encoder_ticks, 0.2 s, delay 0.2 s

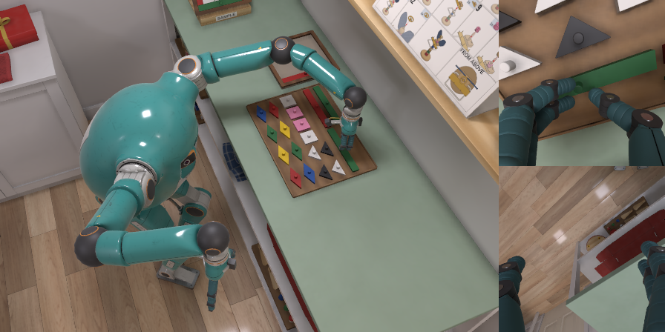R joints 37 124 8 91 -56 104 106, 407 -452 247, 0 0 -100, 0 100 0, 126, tips 0 -75 146, 12 74 147, -12 74 147. L joints 124 55 -96 62 -71 84 135, 648 224 47, -1 0 -100, -24 97 0, 14, tips 0 16 145, 12 -15 146, -12 -15 146. Torso joints 372. Base. Camera 620 -884 1443, -16 54 -82, 96 26 -1
2468,3464,2135,3088,1408,3228,3252,126,0,-75,146,12,74,147,-12,74,147,3459,2673,959,2754,1242,3004,3586,14,0,16,145,12,-15,146,-12,-15,146,372,0,0,2048

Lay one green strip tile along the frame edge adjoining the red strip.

2469,3464,2135,3088,1408,3228,3252,126,0,-75,146,12,74,147,-12,74,147,3444,2671,957,2761,1236,2986,3589,4,0,11,145,12,-9,146,-12,-9,147,372,0,0,2048
